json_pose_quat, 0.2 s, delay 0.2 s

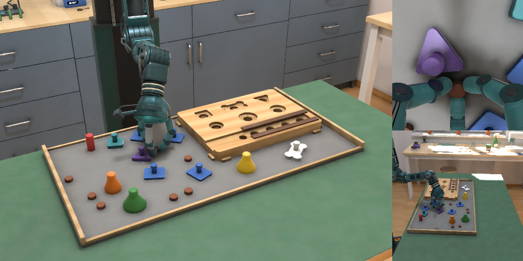R 440 -46 24, 0 0 -100, -87 50 0, 16, tips 0 -16 152, 14 8 152, -14 8 152. Base. Camera 1495 -284 699, -82 28 -50, 33 94 -2
{"arm": {"position": [0.440, -0.046, 0.024], "rotation": [0.001, -0.501, 0.865, 0.000], "gripper": 0.016, "thumb": [0.000, -0.016, 0.152], "index": [0.014, 0.008, 0.152], "middle": [-0.014, 0.008, 0.152]}, "base": [0.000, 0.000, 0.000]}

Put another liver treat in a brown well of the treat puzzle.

{"arm": {"position": [0.437, -0.038, 0.050], "rotation": [0.000, -0.501, 0.865, -0.001], "gripper": 0.001, "thumb": [0.000, -0.006, 0.147], "index": [0.001, 0.001, 0.144], "middle": [-0.001, 0.000, 0.144]}}
